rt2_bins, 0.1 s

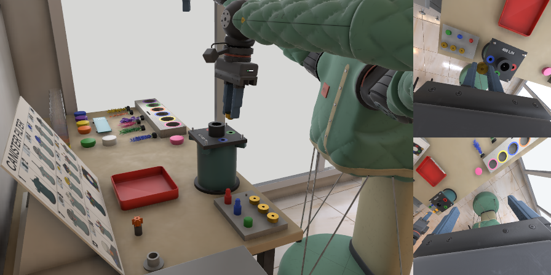R 609 -122 458, 0 0 -100, -9 -100 0, 110. L 530 265 229, 10 4 -99, 38 -92 0, 24. Base. Camera 674 1056 481, -10 -92 -37, -99 11 -1

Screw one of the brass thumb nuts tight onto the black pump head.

0 128 128 128 128 128 128 0 139 115 127 128 128 162 221 128 128 128
